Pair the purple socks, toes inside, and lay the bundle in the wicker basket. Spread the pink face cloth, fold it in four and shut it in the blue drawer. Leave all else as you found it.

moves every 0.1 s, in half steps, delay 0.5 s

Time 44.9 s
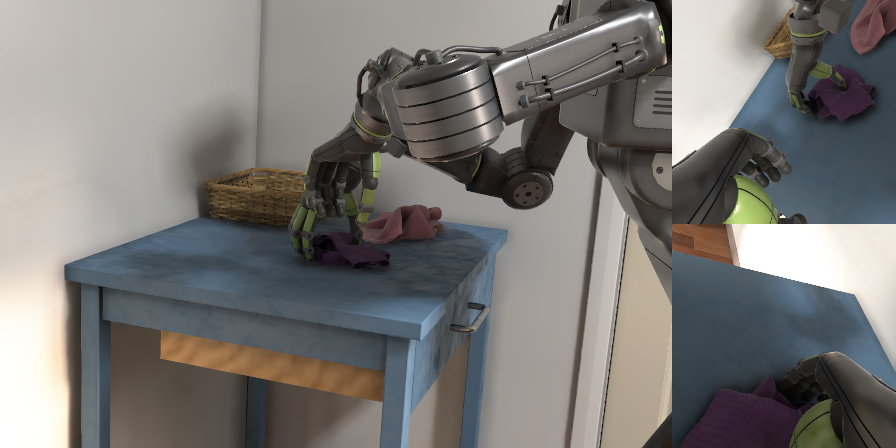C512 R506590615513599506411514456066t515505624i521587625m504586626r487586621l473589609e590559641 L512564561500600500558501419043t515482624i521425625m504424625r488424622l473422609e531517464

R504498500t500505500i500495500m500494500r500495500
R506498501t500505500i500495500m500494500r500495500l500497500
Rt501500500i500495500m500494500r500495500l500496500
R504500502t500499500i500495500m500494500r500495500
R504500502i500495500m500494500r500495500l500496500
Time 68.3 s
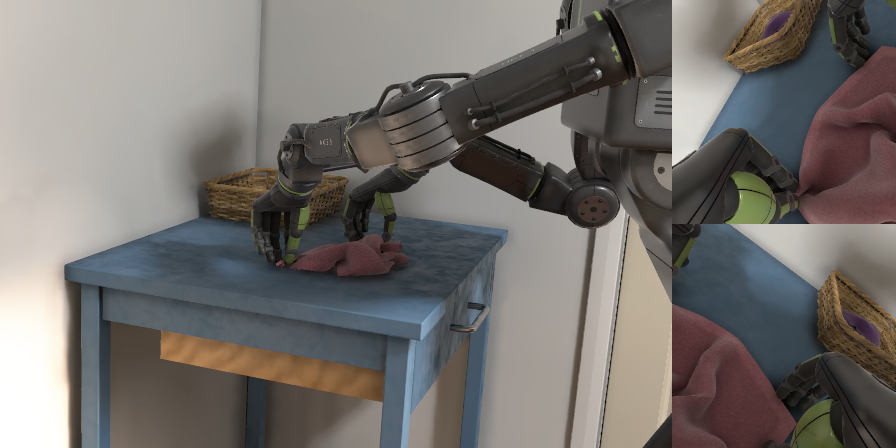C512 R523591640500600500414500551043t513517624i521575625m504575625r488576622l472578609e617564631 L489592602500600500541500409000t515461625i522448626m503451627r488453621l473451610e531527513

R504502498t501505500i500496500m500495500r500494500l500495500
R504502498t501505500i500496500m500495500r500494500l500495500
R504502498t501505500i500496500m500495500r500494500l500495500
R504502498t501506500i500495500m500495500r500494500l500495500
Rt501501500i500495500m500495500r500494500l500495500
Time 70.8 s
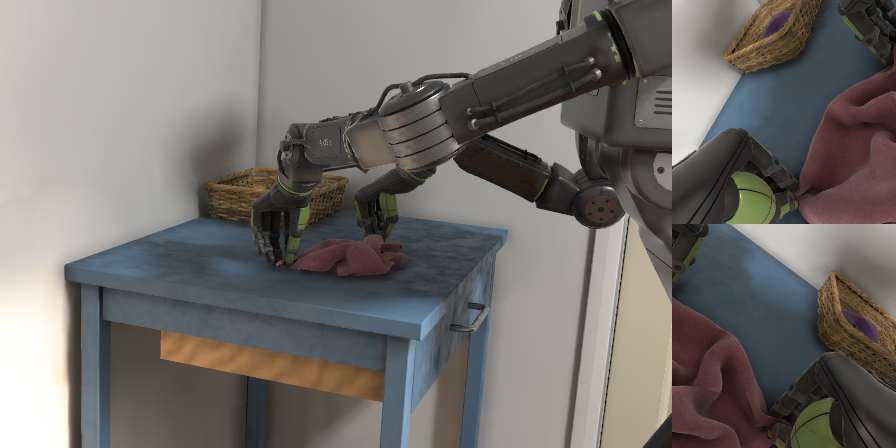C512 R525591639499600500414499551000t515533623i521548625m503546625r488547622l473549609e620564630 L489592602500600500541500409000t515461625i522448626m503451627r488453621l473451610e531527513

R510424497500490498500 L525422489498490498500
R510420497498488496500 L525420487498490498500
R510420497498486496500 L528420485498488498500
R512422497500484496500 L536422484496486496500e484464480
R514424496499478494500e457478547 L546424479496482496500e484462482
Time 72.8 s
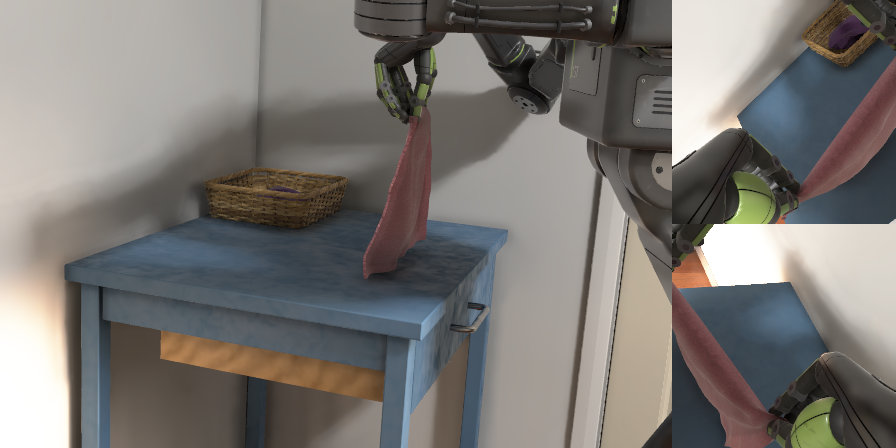C512 R539527636519598505405519475000t516536623i521549625m503546625r488547622l473549609e601516680 L535527579516598493590482459000t514460625i522449626m503451627r488453621l473451610e520486502

R500498502500500502500
hold
hold
hold
hold
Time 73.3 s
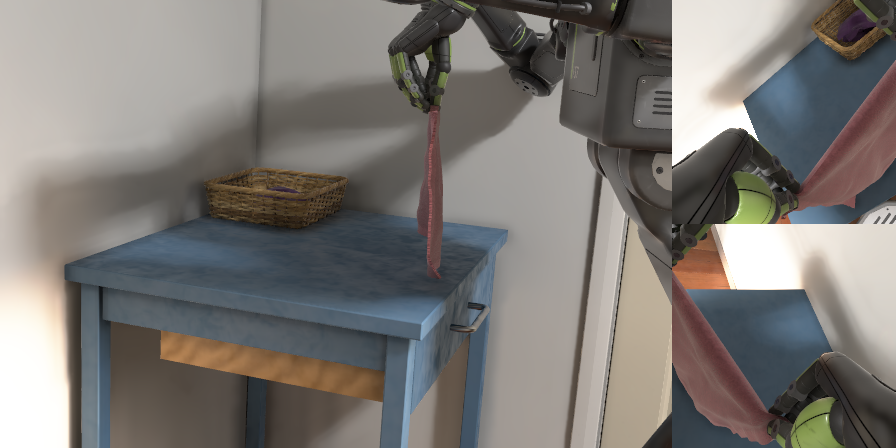C512 R540525636520598506407521470000t516536623i521550625m503546625r488547622l473549609e601512682 L539525578519598493591480465000t514460625i522449626m503451627r488453621l473451610e520480503

hold
hold
hold
hold
hold
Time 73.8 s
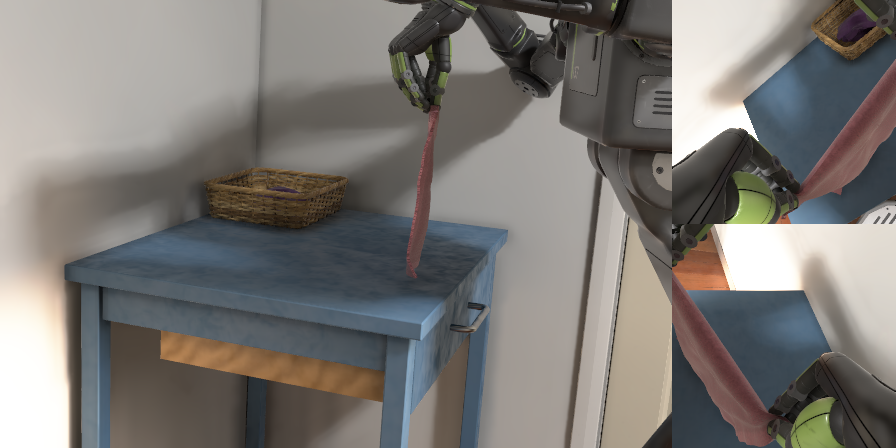C512 R540524636520598506407521469000t516536623i521550625m503546625r488547622l473549609e601512681 L539525578519598493591480465000t514460625i522449626m503451627r488453621l473451610e520480503

hold
hold
hold
hold
hold
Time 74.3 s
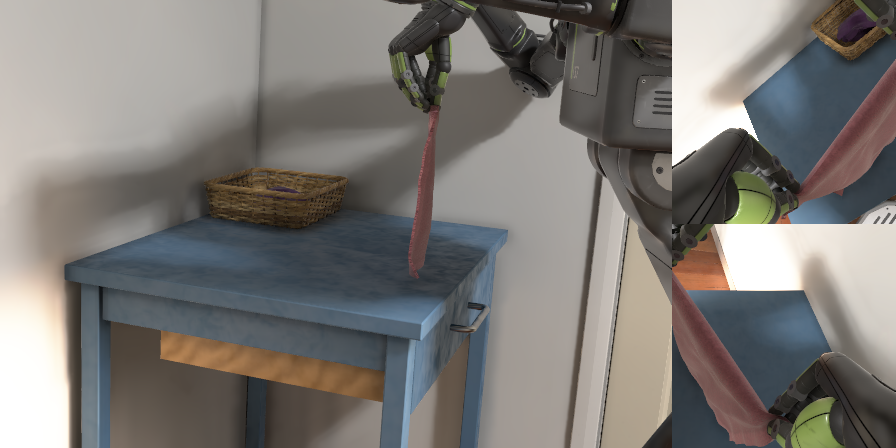C512 R540524636520598506407521469000t516536623i521550625m503546625r488547622l473549609e601512681 L539525578519598493591480465000t514460625i522449626m503451627r488453621l473451610e520480503

hold
hold
hold
hold
hold
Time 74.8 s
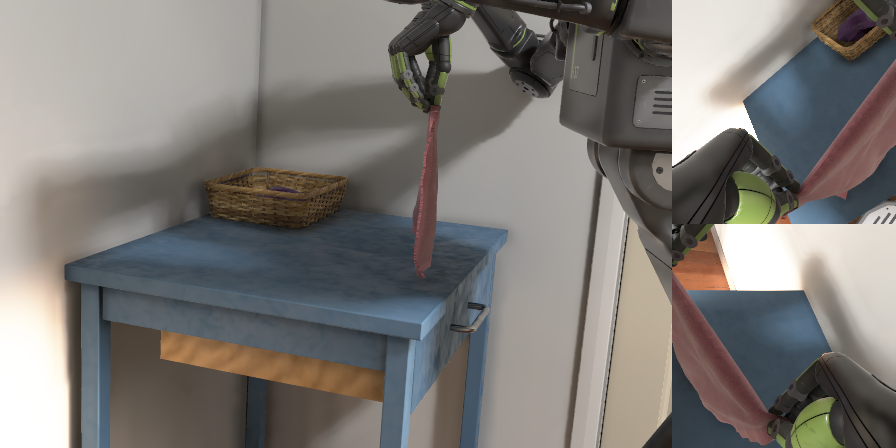C512 R540524636520598506407521469000t516536623i521550625m503546625r488547622l473549609e601512681 L539525578519598493591480465000t514460625i522449626m503451627r488453621l473451610e520480503

hold
hold
hold
hold
hold
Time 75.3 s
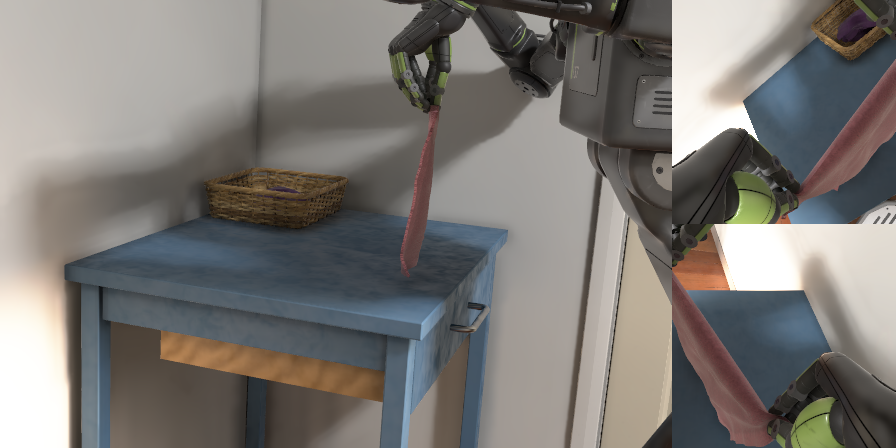C512 R540524636520598506407521469000t516536623i521550625m503546625r488547622l473549609e601512681 L539525578519598493591480465000t514460625i522449626m503451627r488453621l473451610e520480503

hold
hold
hold
hold
hold
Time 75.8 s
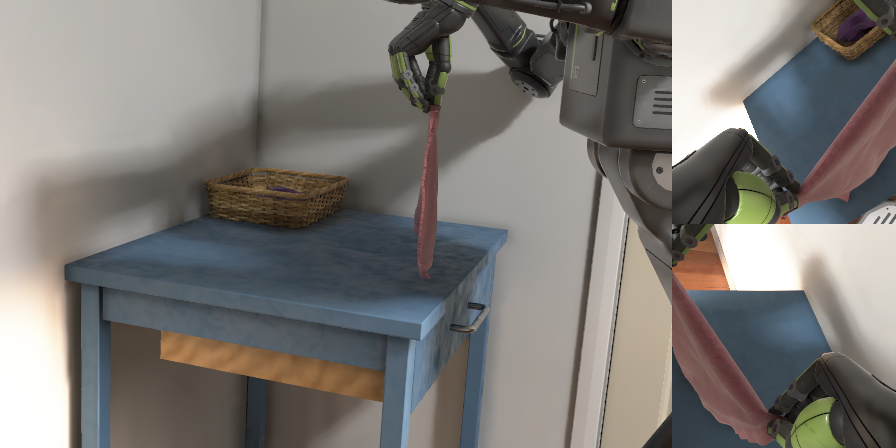C512 R540524636520598506407521469000t516536623i521549625m503546625r488547622l473549609e601512681 L539525578519598493591480465000t514460625i522449626m503451627r488453621l473451610e520480503

hold
hold
hold
hold
hold
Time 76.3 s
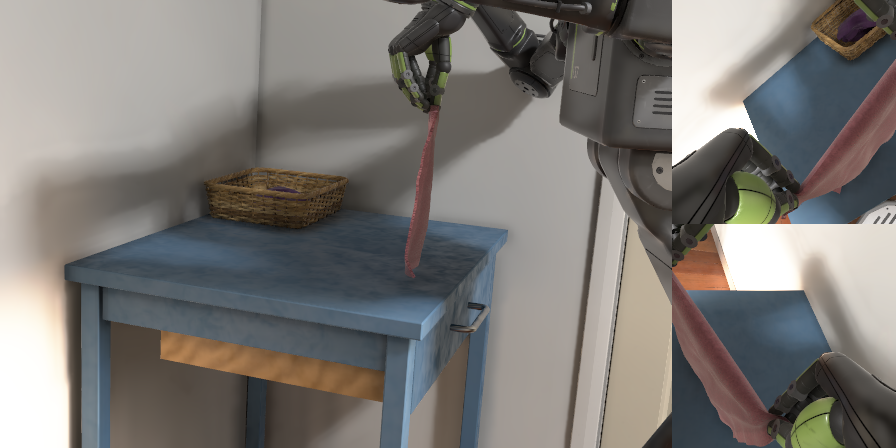C512 R540524636520598506407521469000t516536623i521549625m503546625r488547622l473549609e601512681 L539525578519598493591480465000t514460625i522449626m503451627r488453621l473451610e520480503

hold
hold
hold
hold
hold
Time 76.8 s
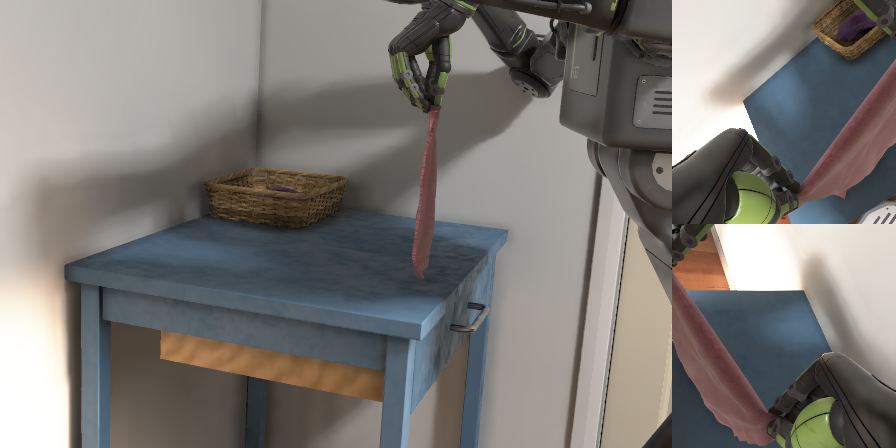C512 R540524636520598506407521469000t516536623i521549625m503546625r488547622l473549609e601512681 L539525578519598493591480465000t514460625i522449626m503451627r488453621l473451610e520480503

hold
hold
hold
R492514501 L496514496e499492494
R484532500 L486532498e501486492
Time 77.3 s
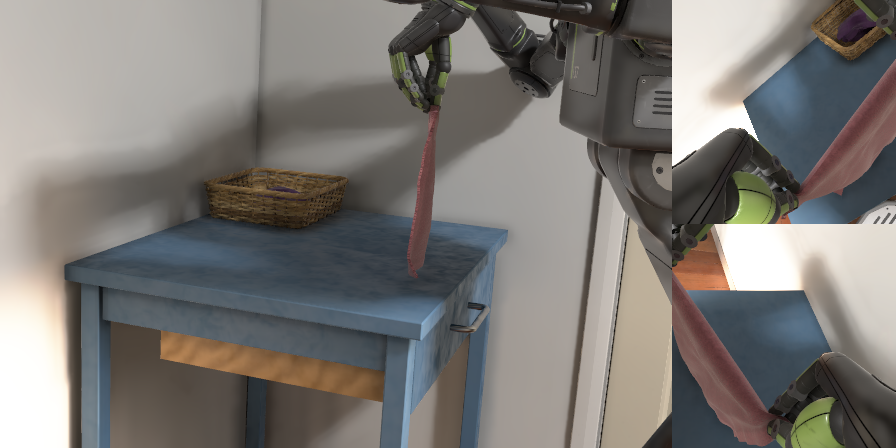C512 R540524636520598506407521469000t516536623i521549625m503546625r488547622l473549609e601512681 L539525578519598493591480465000t514460625i522449626m503451627r488453621l473451610e520480503

R468550500500500502500 L468550500e499506490
R450564500498500504500 L452566499500502500500
R434568500499500506500 L437570499500502504500
R423568499499500508500 L425570496501500506500e496554480
R421566499497502510500 L421568497503500506500
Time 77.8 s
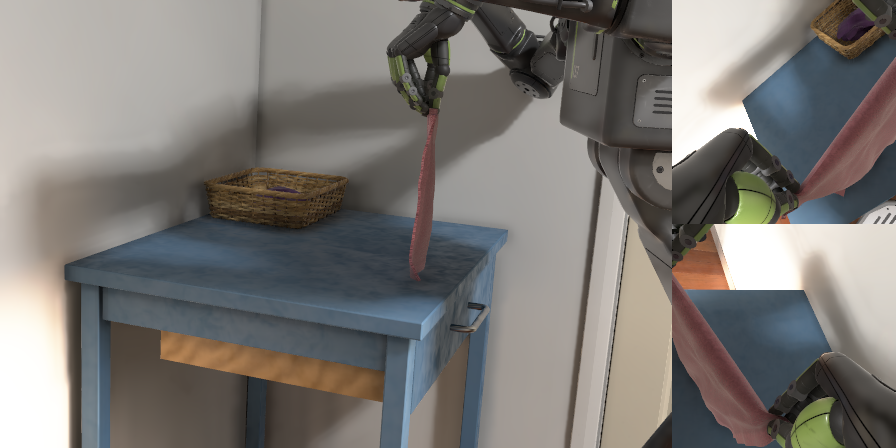C512 R538528636520598506407521470000t516536623i521549625m503546625r488547622l473549609e601514681 L537528578519598493591480465000t514460625i522449626m503451627r488453621l473451610e520479502

R421566499497502510500 L421568497503502508500
R419564499499500510500 L423566497503502508500
R419566499499500510500 L423568497503500508500
R421566499499500508500 L421566497503500508500
R423564499499500508500 L421566497503500508500e504534502
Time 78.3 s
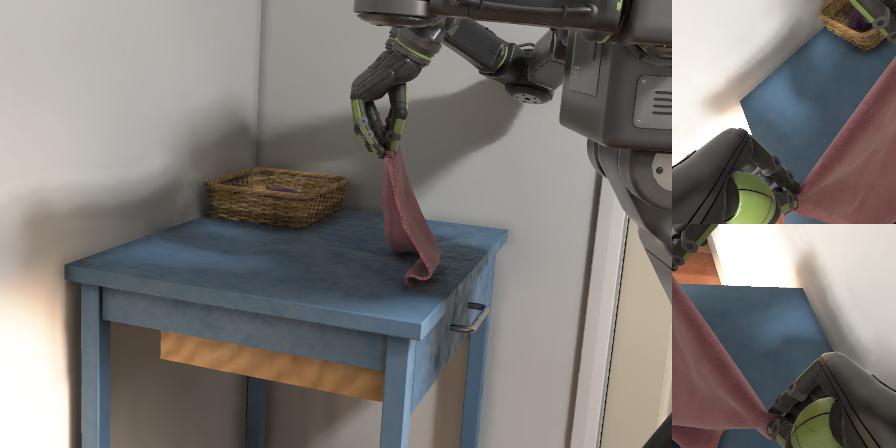C512 R520546636515599504406516469000t516536623i521549625m503546625r488547622l473549609e596519679 L520546579516599494592483464000t514460625i522449626m503451627r488453621l473451610e519490497

R423562499497500510500 L421564497503500510500e505530506
R423562497497500510500 L423564497503500510500e505534511
R423562497499500510500 L423564497503500510500e508540515
R423562497499500510500 L425562496503500510500e508538521
R427558498499500508500 L427560496503502508500e508534531
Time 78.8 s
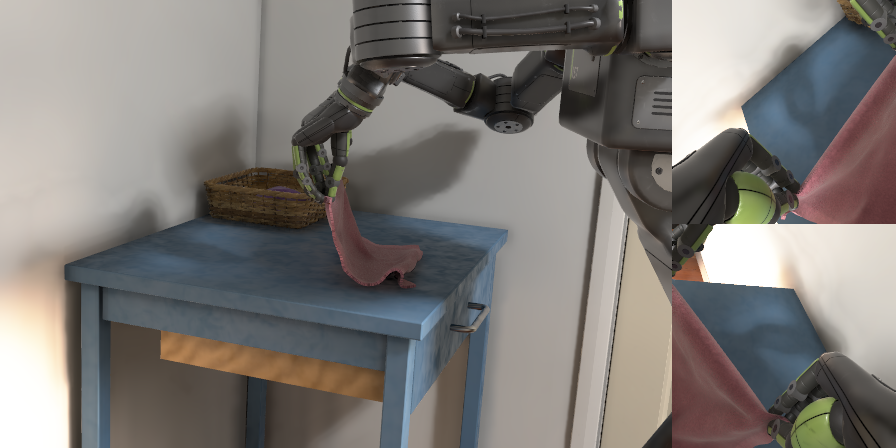C512 R499563637509600502405509469000t516536623i521549625m503546625r488547622l473549609e585532670 L499564579509599496593490464000t514460625i522449626m503451627r488453621l473451610e520500495

R433554498501500506500t505540478i496474486 L431554496t508454472i496527486
R441544497501500506500t503531486i498483492m502496496r499505500l499505500 L441544497500500504500t506466482i497518492m502508494r499495501l499495500
R453534495t500509497i499503500m500510500r499513500l498512501 L453534497t503491495i499498499m501494498r499488501l498490501
R471520495t499493501i499509499m500515500r499517500l499517500 L471520497t501510499i499492498m501484500r500484501l499483501
R487508495t499489501i500516500m500514500r501511500l500514500 L487510495t501514500i499486499m501486499r501489499l500486500
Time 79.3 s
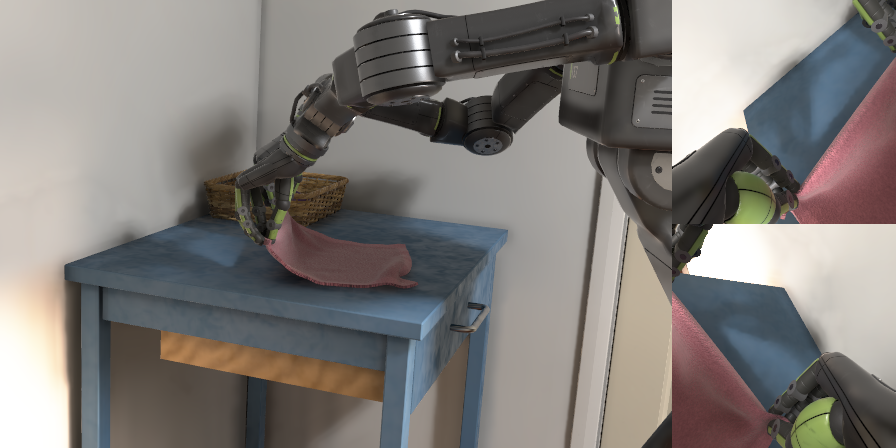C512 R478580637502600499405501469000t516536623i521550625m503546625r488547622l473549609e573540659 L478581579502600499593498463000t514460625i522449626m503451627r488453621l473451610e522509500

Rt499487501i500515498m500514499r501509500l501508499 Lt501517501i499486499m501487499r501491499l501491499
Rt499493500i500509499m500507500l501504499 L502500498t500508500i500491500m500495499l501496499
Rt500499500i500501500 Lt500502500i500499500m500499500
Rm500499501 Lt500499500
hold
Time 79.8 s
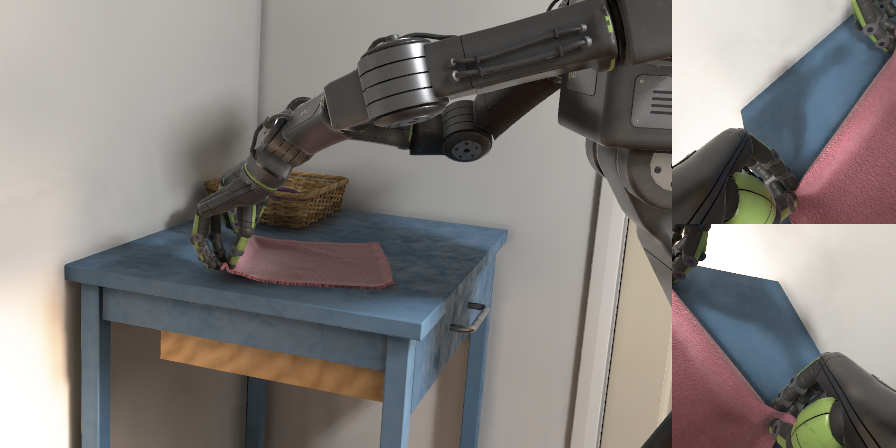C512 R467588637500600499405499469013t515532624i521559625m504560625r487562622l471565610e564541652 L467589579501600499593499463012t515466624i521441625m504437626r487438622l471436610e524514506

R502498498 Lt500499500
R504496498t500494500i500506500m500506500r500507500l500507500 L504496498t500506500i500493500m500494500r500493500l500492500
R510488497t500492500i500509500m500509500r500509500l500509500 L508488499t500508500i500491500m500492500r500491500l500491500
R516476498500502500500 L516476496
R528462499500506500500t500496500 L528460497500498502500t500504500
R540452501500508500500 L540450495
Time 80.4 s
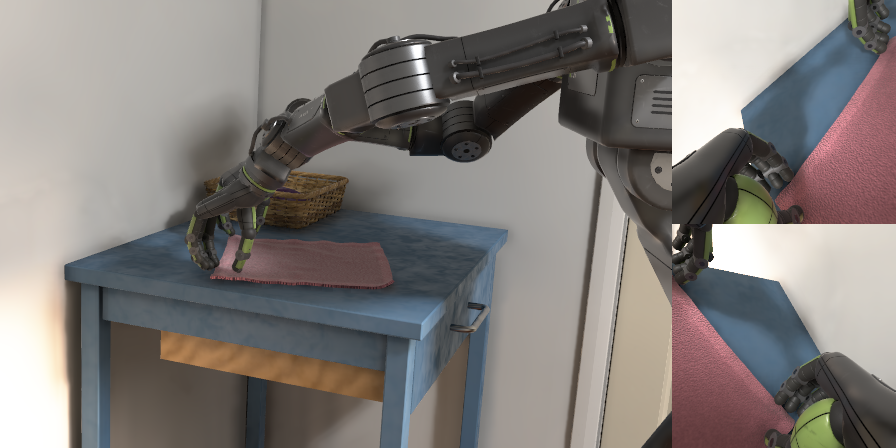C512 R467588637499600500405499469025t515527624i521567625m504567625r488567622l472569609e564541651 L467589579501600499593499463025t515473624i521434625m504433625r488434621l472432609e524514506

R557458502500510502500 L558458495502498500500m500499500l500499500
R572472500500514502500 L574472494502496502500
R587488500500518500500 L588488492500494502500
R595500501500518500500e584506527 L596498493500494502500
R597504503500518502500 L600504493500496502500
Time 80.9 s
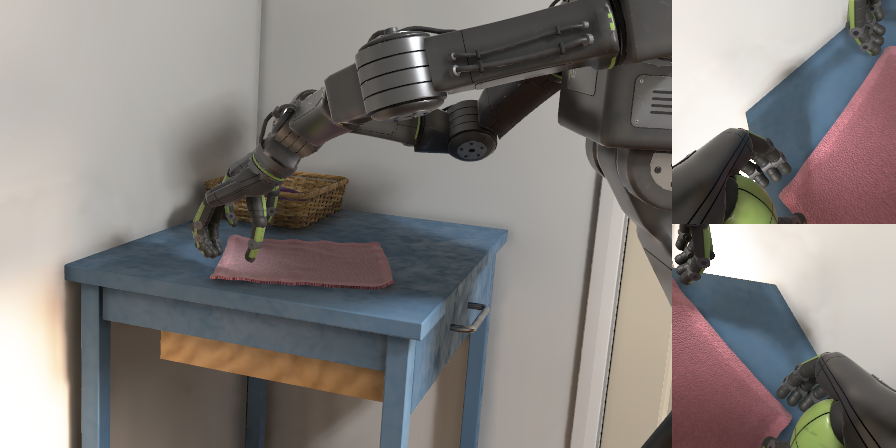C512 R472581637499600500404499473042t515519624i521575625m504575625r488576622l472578609e569540656 L472582579500600499593500464042t515481624i521425625m504425625r488425621l472423609e522511501

R597504501500520502500 L600504493500496502500
R599504501500520500500 L600504493500494500500e506520501
R599506501500520500500 L600502493500494500500e505518511
R597506501500518500500 L598504495500494502500e508524517
R589504502500518500500 L590504494500496502500e508522521
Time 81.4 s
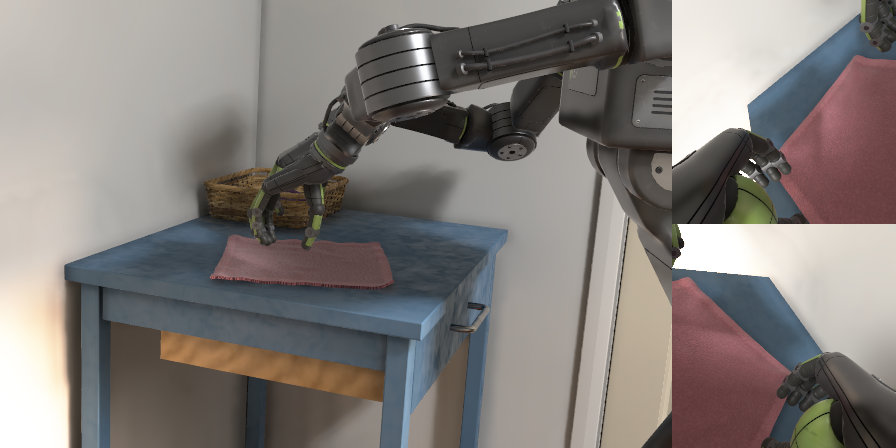C512 R495578638497600500401497488042t515518624i521576625m504575625r488576622l472578609e592541665 L496579578497600501595503469042t515482624i521425625m504424625r488425621l472422609e523513494

R568502500500514500500e569496486 L570502494500496502500
R546502499500508500500 L546500497
R522500499502504500500 L524500497
R506500499
hold
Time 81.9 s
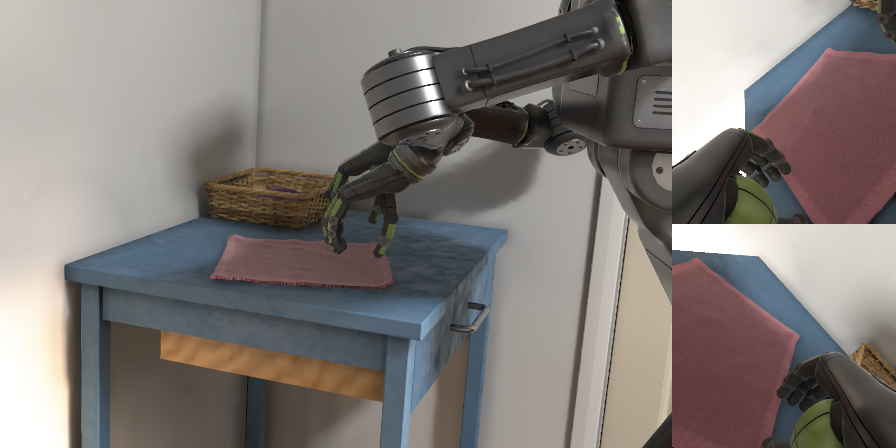C512 R521579638495600500400495506042t515518624i521576625m504575625r488576622l472578609e617537668 L522580576495600501596505474043t515482624i521425625m504424625r488425621l472422609e525519497

hold
hold
hold
hold
R502498496
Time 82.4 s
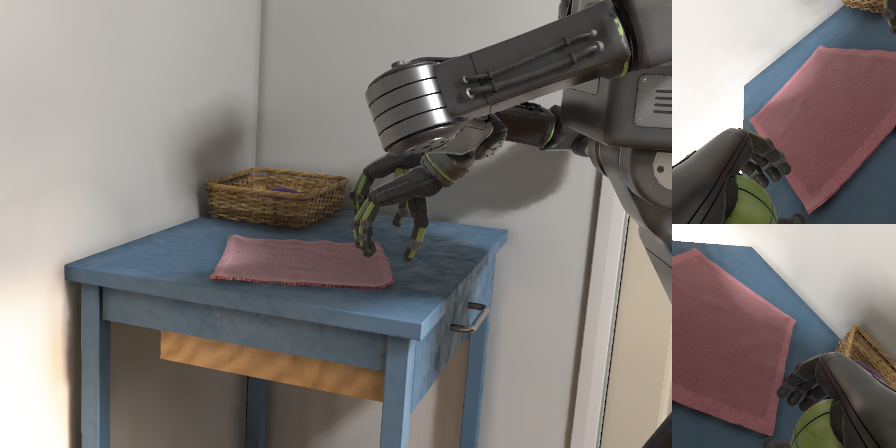C512 R527580638495600501401495510042t515518624i521576625m504575625r488576622l472578609e624537665 L528580576495600501597505475043t515482624i521425625m504424625r488425621l472422609e526521499

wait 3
R502502498 L502504498
R502514498 L502514498
R500530498498498500500 L504528500500498500500
R500544500 L504542500500496500500
R500544500 L504544500
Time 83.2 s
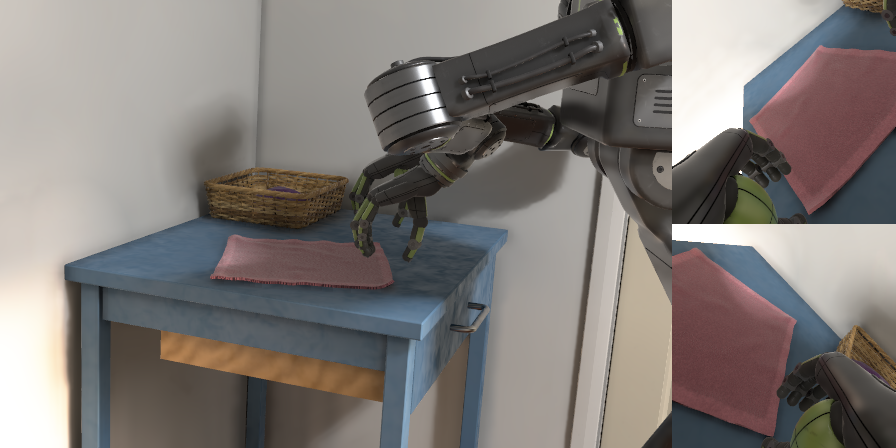C512 R527580638495600501401495510042t515518624i521576625m504575625r488576622l472578609e624538665 L528580576495600501597505475043t515482624i521425625m504424625r488425621l472422609e526521499

R500534498 L502534500
R500522498500498502500 L502520500
R502510498 L502510498
R504510500 L502506498
R502506500 L502506498500498500500
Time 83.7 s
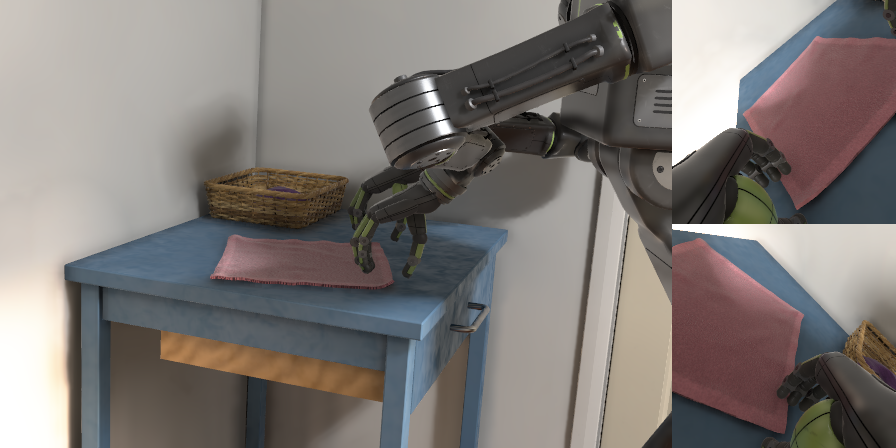C512 R527589638495600500401495509042t515518624i521576625m504575625r488576622l472578609e625540663 L529589576495600501597505476043t515482624i521425625m504424625r488425621l472422609e528526499

L500504498
R502504500t500500501
Rt500505500i500495500m500495500r500495500l500494500 Lt501496500i500504500m500505500r500504500l500504500
R502504498
R500504498t500505500i500495500m500495500r500495500l500494500 L498502498i500504500m500505500r500504500l500504500
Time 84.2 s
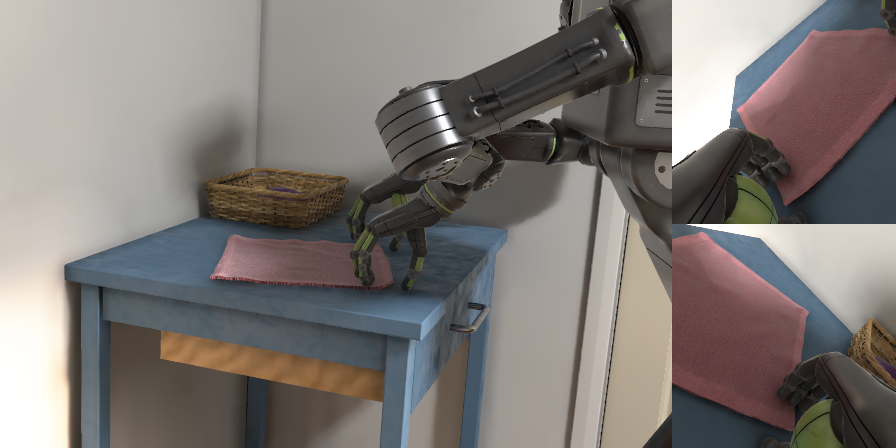C512 R527591638494600500400494508042t515518624i521576625m504575625r488576622l472578609e625541662 L529591576495600501597505477042t515481624i521425625m504424625r488425621l472422609e529527500

Rt500505500i500495500m500495500r500494500l500495500 L496502498t501496500i500504500m500505500r500504500l500504500
R498504500t500505500i500495500m500495500r500494500l500495500 Lt501496500i500504500m500505500r500504500l500505500
R498504500t500501500i500495500m500495500r500494500l500495500 L496504498t500501500i500504500m500505500r500504500l500505500
Ri500495500m500495500r500494500l500495500 Li500504500m500505500r500504500l500505500
R500502498i500495500m500495500r500494500l500495500 L496502496i500504500m500505500r500504500l500505500
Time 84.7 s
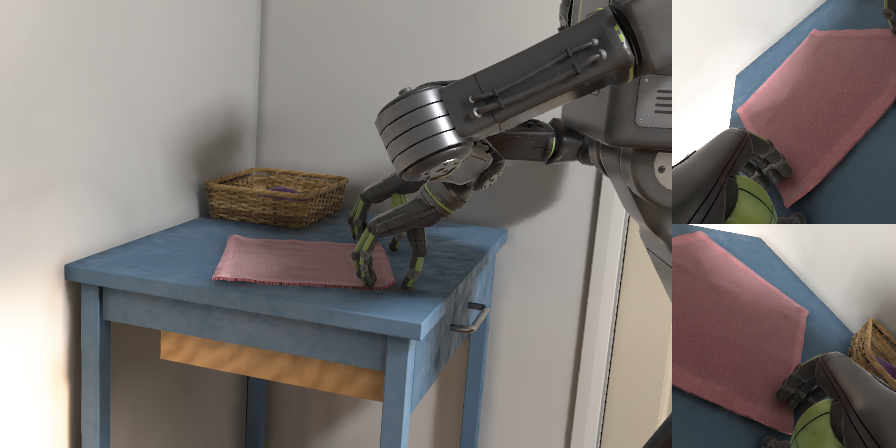C512 R527591638494600500400494508036t515520624i521571625m504571625r488571622l472572609e625541662 L529591577495600501597505477037t514480624i521428625m504429625r488428621l472426609e529527500

R498502498i500494500m500495500r500494500l500496500 Li500504500m500505500r500504500l500506500
Ri500494500m500495500r500494500l500496500 L498502496i500504500m500505500r500504500l500506500
R500504498i500494500m500495500r500494500l500496500 L498502496i500504500m500505500r500504500l500506500
Ri500494500m500495500r500494500l500496500 L498504496i500504500m500505500r500504500l501506500
R500504498i500493499m500495500r500494500l500496500 L498504498i500504500m500505500r500504500l501506500
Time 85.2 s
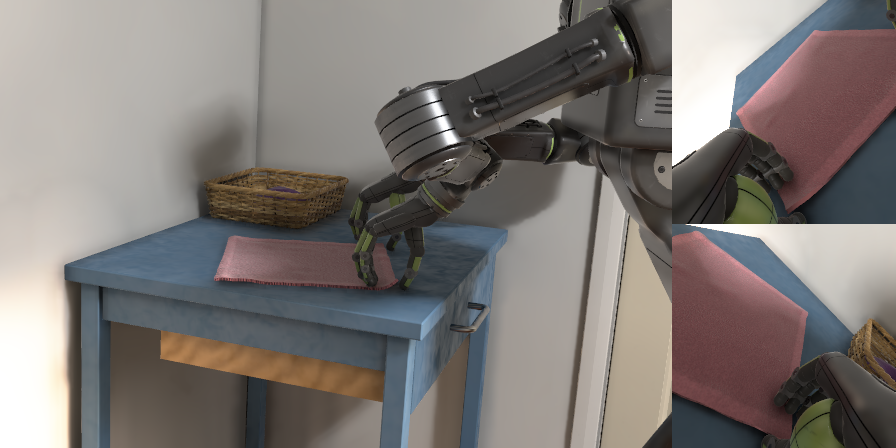C512 R526591638494600500400494508028t515520625i521564626m504563625r488562622l472564609e624541662 L528591577495600501597505477032t514481624i521434625m504436625r488435621l472433610e529527500

Ri500493499m500495500r500494500l500496500 Li500504500m500505500r500504500l500506500
Ri500494499m500495500r500495499l500495500 L498502498i500504500m500506500r500504500l500506500
R500504500i500495500m500496501l500495500 Li501505500m500506500r500504500l500506500
Ri500495499m500496500l501495500 L500504496i501504500m500506499r500504500
Rm500495500r500499500l501496500 L500504496i500504500m500506499r500504500
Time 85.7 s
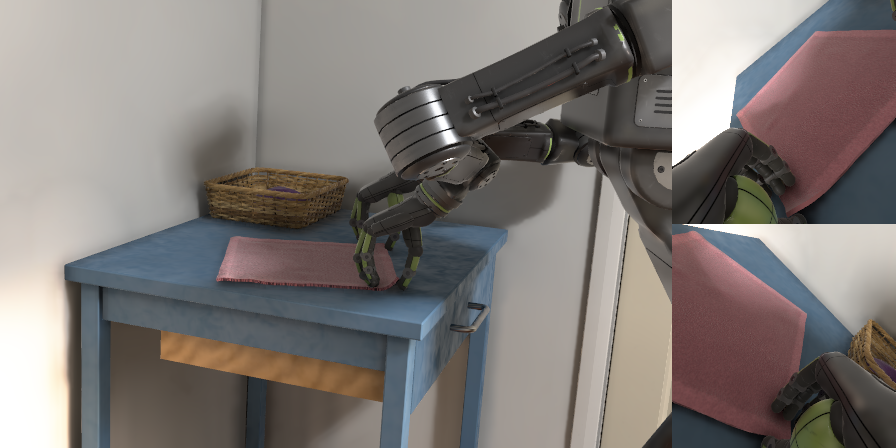C512 R525591638494600500401494508021t515520625i521556626m504556625r487552622l472558609e624542662 L527591577495600501597505477026t514482624i521440625m504442626r488441621l473443610e529527500

R502504498t501522495i499493497m500497498 Li500504500r500504500
Rt504539487i498485493m501493496 Li500504500r500504500
Rt506548477i498479488m501490494 Li500504499r500504500
Rt506542479 Lt501486499r500504500
Rt506541478i496477487m501490495 Lt503468492i499511495m500506497
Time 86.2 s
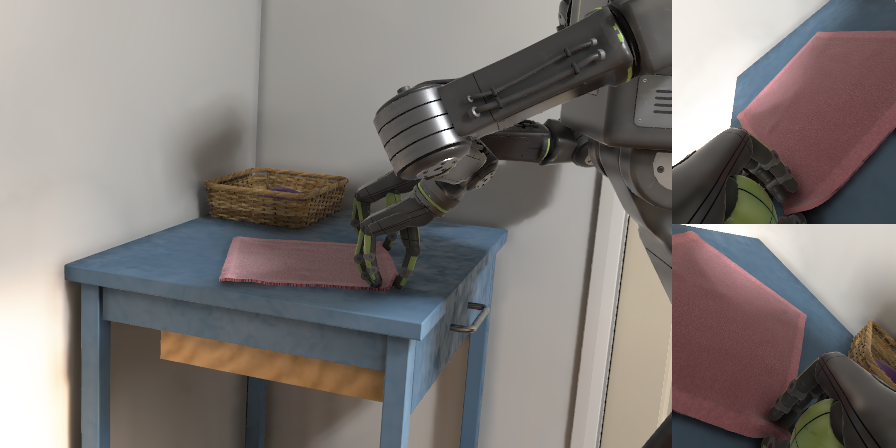C512 R524591639494600500401494508013t515520625i521548625m504548625r487547621l473550609e623542662 L526591577495600501597506477017t515481624i521448625m504450625r488447621l472451610e529527499

Rt506541478m500489494 Lt505455482i498518490m501510494r500501500
R502502500t506542477 Lt505459479i497521488m501512493
Rt506543477i496476486 Lm501509495
Rm501489494 Lt505460479i497523487
Lm501509495
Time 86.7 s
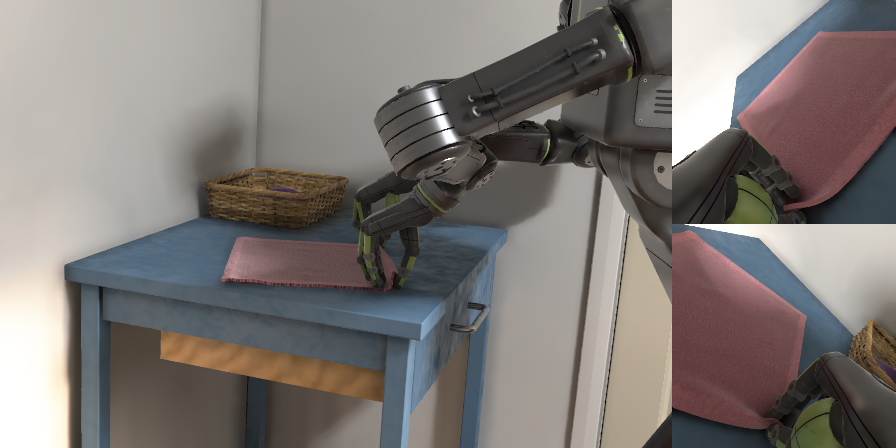C512 R524591638494600500401494508000t515533623i521547625m505546624r487547621l473549609e623542662 L526591577495600501597506477000t516470623i521454624m504454624r488453621l472451610e529527499

R498496498 L498496496t505459478
R494484499 L492484497
R484464498 L482464498
R472442497 L472442497500500502500t505459477i497524486
R459432497500500502500 L457432497e479456488
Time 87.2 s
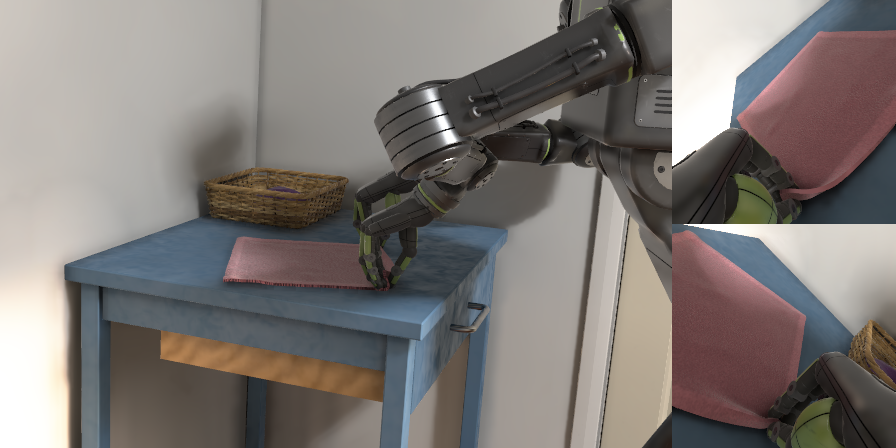C512 R524591638494600500401494508000t515534623i522548625m504546624r487547621l473549609e623542662 L527591577495600502597506477000t516467623i521453624m505457623r488453622l472451610e529527499

R447432494500502502500 L445434498502500502500e479450488
R435440493500502504500 L433440498502500504500
R425450494 L423448497500500504500
R421466493500500504500 L419466497500500504500
R416482491 L415482498500500504500e493478493
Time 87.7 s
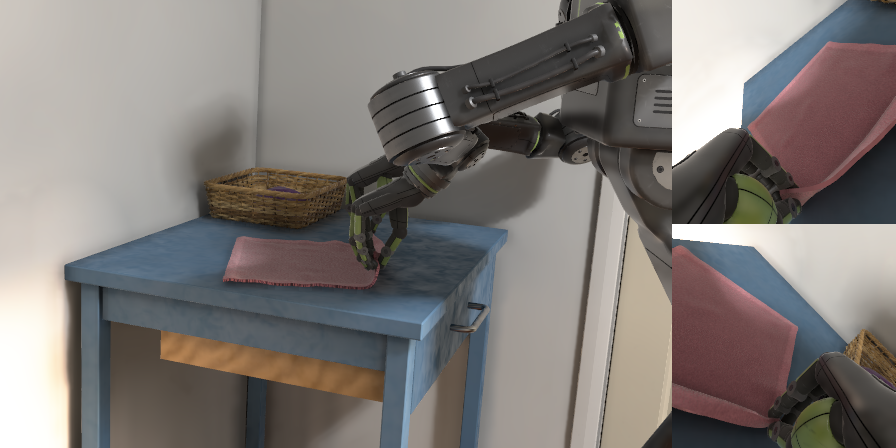C512 R518581638494600500401494509000t515534623i522548625m504546625r487547621l473549609e615541665 L520581577494600501597506477000t516467623i521453625m504457624r488453622l472451610e526521497

R418500491500502504500 L415498498502500504500e496486498
R423512493501502506500 L421512497502500504500e500500502
R435524493 L433526496500500504500e503508508
R449536494500502504500 L447538498500500504500e505516511
R455544495 L456544499e506522515
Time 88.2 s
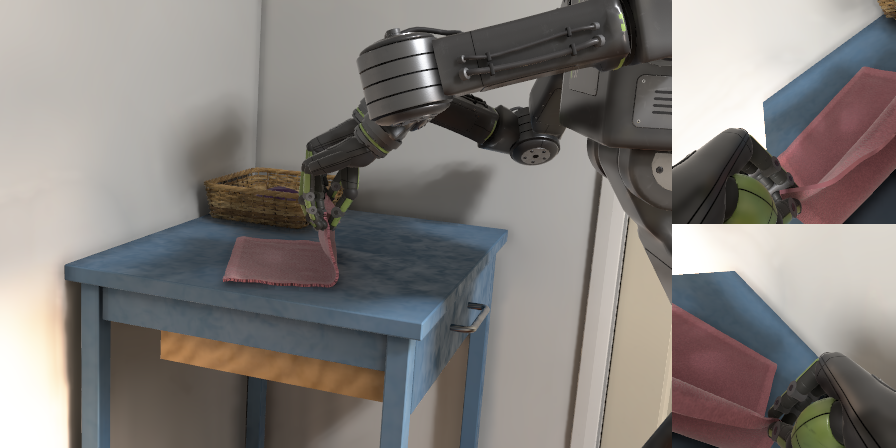C512 R494570637491600500401491510000t515534623i522548625m504546625r487547621l473549609e593544663 L495570577491600502597509477000t516467623i521453625m504457624r488453622l472451610e522511494

R459548497 L459546497502500504500e506524517
R463542496502500504500t506539480i497479489m501491495r500502500l499501501 L461542496t505462481i497521489m501506496r500498500l500499500
R469534495t503522491i499495497m500503498r499509501l498507501 L468536498500500504500t502478491i499505496m500494499r499491501l498493500
R479524496500502502500t501501499i500512500m500517501r500513501l499518501 L480526498t500498500i500488501m500480503r499485501l500485500
R490510497t500493501i500517501m499520502r500517501l500515500 L492510499t499507501i500482501m500477503r500482501l500482500
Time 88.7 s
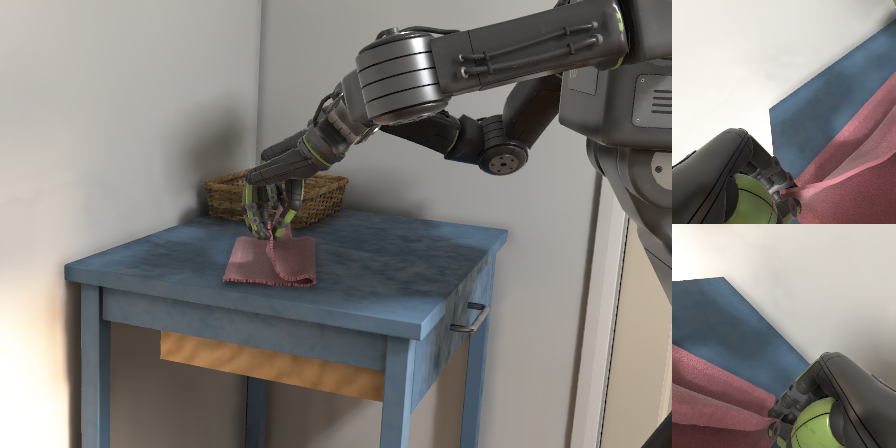C512 R479578636489599501401489511000t515534623i522548625m504546625r487547621l473549609e580548654 L480578577489599502597511477000t516467623i521453625m504457624r488453622l472451610e523514496

R498500498500500502500t500489502i499518500m500517501r501511499 L498500498t499511502i500482500m501482501r501489499l501488500
Ri499510500m500507500r500507499l501505499 Li500490500m500493500r501494499l501494499
Rt500497500i500503499m500501499 L502498498t500503500i500497499m500499499
Ri500499500 Li500501500
R502498498t500501500 Lt500499500
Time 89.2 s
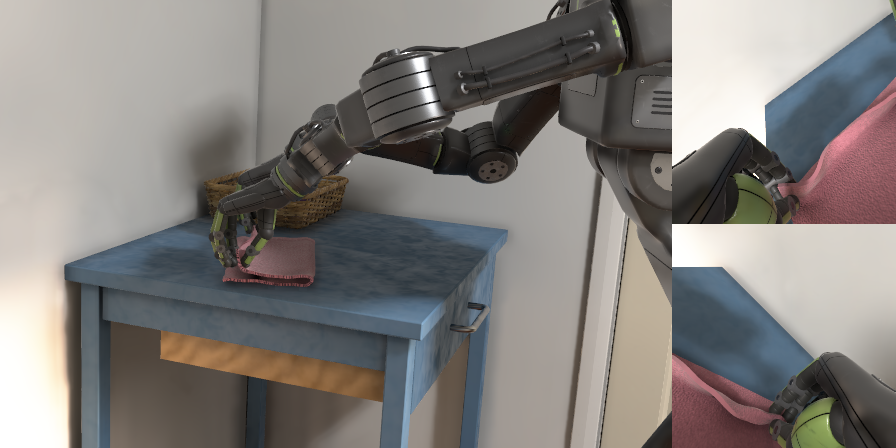C512 R471587636488599501402487512009t515535623i522558625m504560625r487560622l471564610e575550649 L472587577487599503596513477009t516465623i521442625m504440626r487439622l472437610e525518499

Rm500499500
Ri500499500
R502490498500502500500t500487500i500512500m500512500r500513500l500513500 L504490496t500508500i500492500m500492500r500492500l500492500
R504480498500506500500t500484500i500515500m500515500l501513500 L507480489500502500500
R504466498500514498500m500513500r500513500 L510466481500504498500i500494500m500494500
R506452497500522496500l500505500 L515452472500508498500
R506452499497532494500 L522448461500510496500e492464445
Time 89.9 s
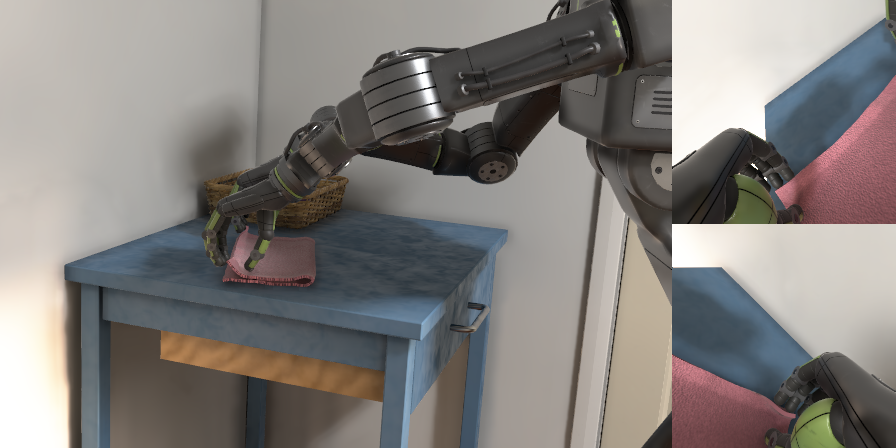C512 R471587636487599501402487512024t515527624i521567625m504567625r487567621l472569609e575550649 L472587577487599503596514477025t515473624i521433625m504433625r488433621l473431609e525518499

R508466497497540492500 L526454449499512494500e495462436
R508482497495548493500 L531464440499516494500e502466425
R510496499495554491500 L535472436497518494500e507472425
R510504499493556491500 L536476431497518494500e513474424
R510506499493556493500 L536478431497518494500e519472421
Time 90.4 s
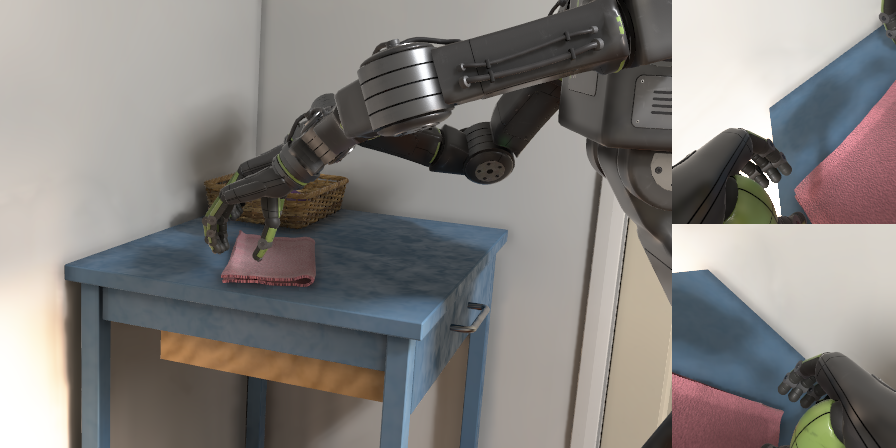C512 R472580636489599502404489525055t515512624i521581625m504582625r487582622l473583609e572550647 L474579572488599503595513473040t515480624i521426625m504426625r488425622l473424609e523512490

R510504499493558493500 L536478431497518494500e524472425
R512504499491558495500 L536478431497518492500e528470426
R512504501491556495500 L536476431497518494500e530466432
R512504501491554495500 L537478433497518494500
R510502499492546499500 L530480446497514494500
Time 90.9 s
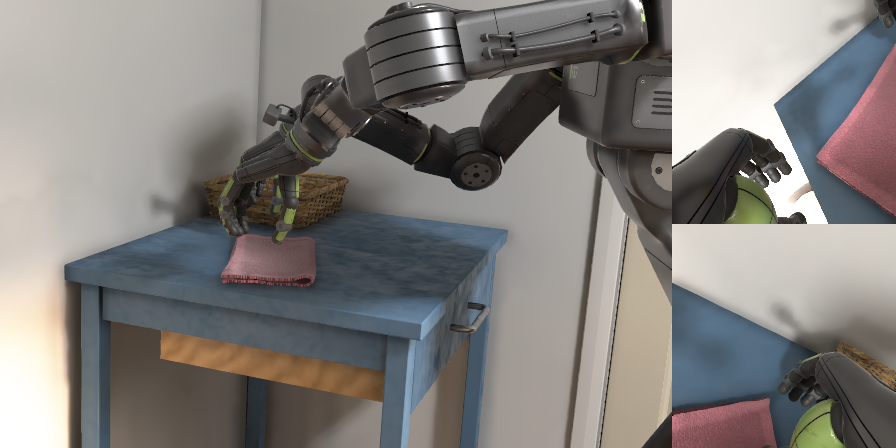C512 R474578636498600498430500571055t515512624i521582625m504582625r487582622l472584610e564552636 L484570553493600503590507457040t515481624i521426625m504426625r488425622l473424609e526504468

R508502499494534499500 L522486461498510496500
R504500502496520498500 L514492478498506498500
L505496491
R502500502500502500500
L502498500
